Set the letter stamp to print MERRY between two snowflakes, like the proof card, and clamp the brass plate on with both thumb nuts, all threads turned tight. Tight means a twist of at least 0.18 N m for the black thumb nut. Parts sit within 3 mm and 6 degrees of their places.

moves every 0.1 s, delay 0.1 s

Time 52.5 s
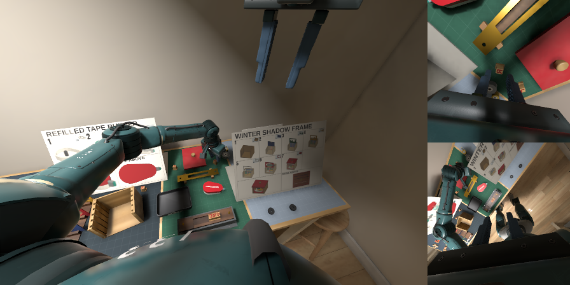C543 R525522306500600500588500453035e586484264 L504643371512598514424500565033e439568321 E515543

L501514501
L501510501
L500506501
L500503501
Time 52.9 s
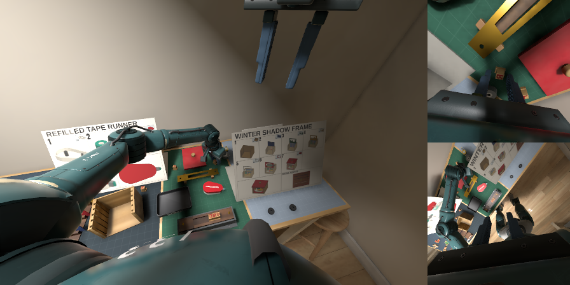C543 R525522306500600500588500453035e586484264 L505648372512598514424500565033e442570321 E515543

L501501500500501500500
hold
L500500500
L499500501500500500475
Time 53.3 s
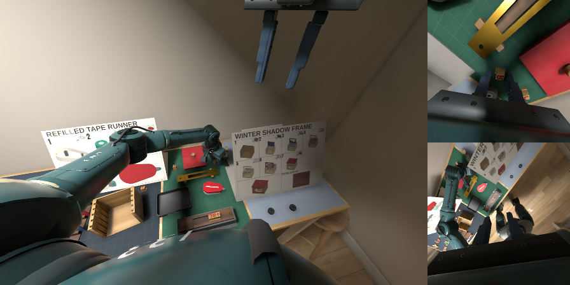C543 R525522306500600500588500453035e586484264 L505649372512598513424500566033e443570320 E515543

hold
L500500500
hold
hold
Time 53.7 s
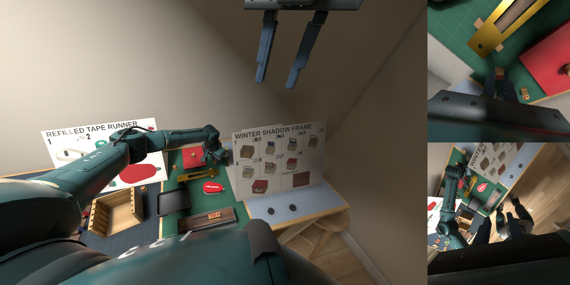C543 R525522306500600500588500453035e586484264 L505649372512598513424500566015e443570320 E515543

hold
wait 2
L500485500
L499469498500497500500
L496460488499484500500
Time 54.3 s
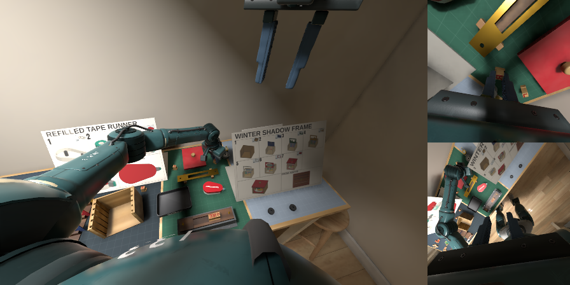C543 R525522306500600500588500453035e586484264 L505647372512598513424500566015e442569321 E515543

L491462475496471501500
L489469463496462501500
L488477455496459500500e477492498
L489484451497457500500
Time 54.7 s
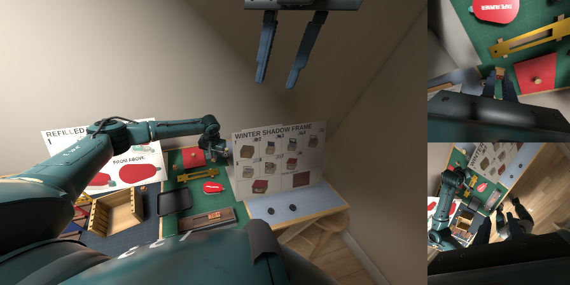C543 R525522306500600500588500453035e586484264 L501630360506599514404502527015e432563322 E515543

L490488450498457500500
L492492448499457501500
L493494448499457501500
L494496450500457500500
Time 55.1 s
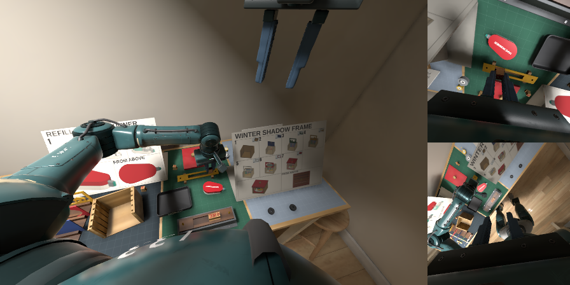C543 R525522306500600500588500453035e586484264 L497625339497599514406502466015e425563320 E515543

L494498451502457500500
L495499451502457501500
L495500452503457501500
L496501453504457500500e511510499
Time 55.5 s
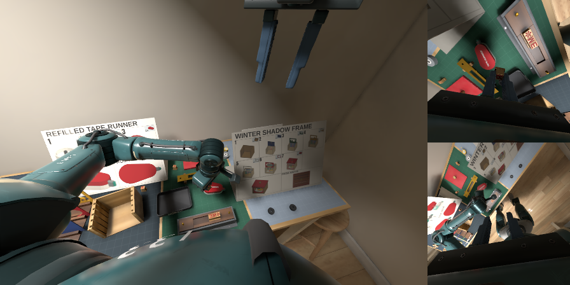C543 R525522306500600500588500453035e586484264 L495624319489599513444504417015e425570317 E515543

L497504455505458500500e515498505
L497508460506461500500e518492508
L498512466505465500500e519494507
L499514478504473500500e513501503
